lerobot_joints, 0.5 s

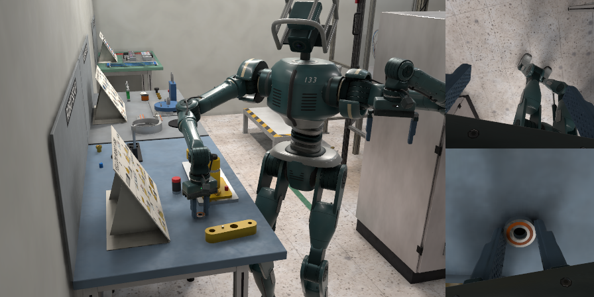R joints 74 25 -91 69 -102 78 -14, 545 -146 868, 0 -1 -100, 87 -49 0, 35. L joints 116 87 -86 120 -73 115 -123, 311 390 1168, 0 0 -100, 34 -94 0, 110. Torso joints 453. Base. Camera 1654 613 1608, -80 -48 -35, -52 86 0
{"right_j1.pos": 73.5, "right_j2.pos": 24.8, "right_j3.pos": -91.2, "right_j4.pos": 69.4, "right_j5.pos": -101.6, "right_j6.pos": 77.5, "right_j7.pos": -14.4, "right_grip.pos": 32, "left_j1.pos": 116.2, "left_j2.pos": 86.8, "left_j3.pos": -86.5, "left_j4.pos": 119.7, "left_j5.pos": -72.7, "left_j6.pos": 114.6, "left_j7.pos": -123.4, "left_grip.pos": 100, "t1.pos": 453.1, "forward.pos": 0.0, "left.pos": 0.0, "turn_left.pos": 0.0}

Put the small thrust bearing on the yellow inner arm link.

{"right_j1.pos": 78.2, "right_j2.pos": 33.7, "right_j3.pos": -89.0, "right_j4.pos": 83.3, "right_j5.pos": -99.0, "right_j6.pos": 83.2, "right_j7.pos": -9.4, "right_grip.pos": 0, "left_j1.pos": 116.2, "left_j2.pos": 86.8, "left_j3.pos": -86.4, "left_j4.pos": 119.8, "left_j5.pos": -72.6, "left_j6.pos": 114.6, "left_j7.pos": -123.3, "left_grip.pos": 100, "t1.pos": 453.1, "forward.pos": 0.0, "left.pos": 0.0, "turn_left.pos": 0.0}
